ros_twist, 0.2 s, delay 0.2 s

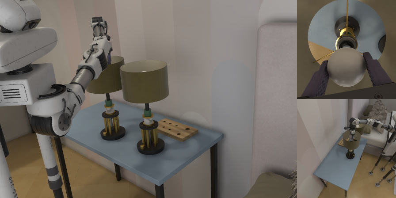R 278 670 429, 0 2 -100, 100 -6 -1, 58. Base. Camera 658 -878 802, -9 93 -35, 99 7 -8

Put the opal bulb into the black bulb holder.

twist: {linear: {x: 0.000, y: 0.000, z: -0.059}, angular: {x: -0.02, y: 0.00, z: 0.00}}
gripper: {position: 0.054}
cmd_vel: {linear: {x: 0.000, y: 0.000}, angular: {z: 0.00}}
